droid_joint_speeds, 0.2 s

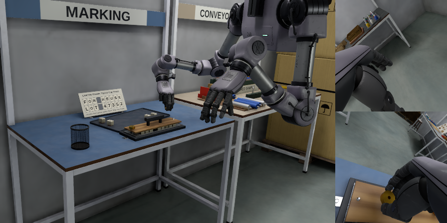R joints -3 37 106 75 -96 -82, 350 -345 108, 1 -1 -100, -13 99 -1, 21, tips 15 29 124, 22 66 125, 5 64 125, -12 42 56, -28 40 51. L joints -4 7 139 -9 -101 23, 380 330 260, 1 0 -100, -91 -42 -1, 96, tips 15 12 123, 26 -105 124, 5 -106 125, -16 -106 122, -40 -102 103. Torso joints 509. Base. Camera 773 1148 501, -26 -93 -26, -96 26 5

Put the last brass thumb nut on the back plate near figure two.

[0.10, -0.29, -0.26, -0.35, -0.80, -1.20, 0.94, 0.000, 0.000, 0.000, 0.000, 0.000, 0.000, 0.000, 0.000, 0.000, 0.000, 0.000, 0.000, 0.000, 0.000, 0.000, 0.00, -0.02, 0.00, -0.01, 0.00, -0.01, 0.00, 0.000, 0.000, 0.000, 0.000, 0.000, 0.000, 0.000, 0.000, 0.000, 0.000, 0.000, 0.000, 0.000, 0.000, 0.000, 0.000, 0.000, 0.000, 0.00]
